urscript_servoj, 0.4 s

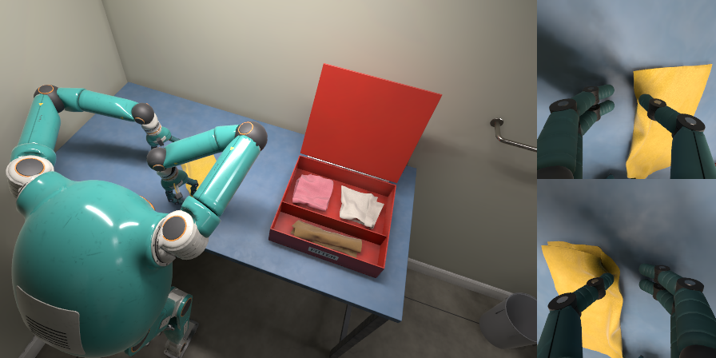R joints 125 43 -95 135 -92 81 162, 323 -71 29, 17 -17 -97, -69 68 -24, 32, tips 0 -25 145, 12 24 147, -12 24 147. L joints 101 59 -75 116 -97 73 35, 475 79 32, 17 -17 -97, 68 -69 24, 32, tips 0 25 145, 12 -24 147, -12 -23 146. Torso joints 418. Base. Camera -245 -520 1053, 59 15 -79, 34 -94 7
servoj([2.1760, 0.7518, -1.6554, 2.3629, -1.6086, 1.4096, 2.8321]) # right
rq_move(190) # right
set_thumb([0.000, -0.025, 0.145]) # right
set_index([0.012, 0.024, 0.147]) # right
set_middle([-0.012, 0.024, 0.147]) # right
servoj([1.7705, 1.0384, -1.3070, 2.0229, -1.6986, 1.2827, 0.6107]) # left
rq_move(191) # left
set_thumb([0.000, 0.025, 0.145]) # left
set_index([0.012, -0.024, 0.147]) # left
set_middle([-0.012, -0.023, 0.146]) # left
set_torso([0.418])
set_base([0.000, 0.000, 0.0000])

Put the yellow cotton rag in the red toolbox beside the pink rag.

servoj([2.1831, 0.7665, -1.6453, 2.3687, -1.5926, 1.3950, 2.8225]) # right
rq_move(186) # right
set_thumb([0.000, -0.027, 0.145]) # right
set_index([0.012, 0.026, 0.147]) # right
set_middle([-0.012, 0.026, 0.147]) # right
servoj([1.7830, 1.0356, -1.3052, 2.0161, -1.6752, 1.3046, 0.6099]) # left
rq_move(187) # left
set_thumb([0.000, 0.027, 0.145]) # left
set_index([0.012, -0.026, 0.147]) # left
set_middle([-0.012, -0.026, 0.146]) # left
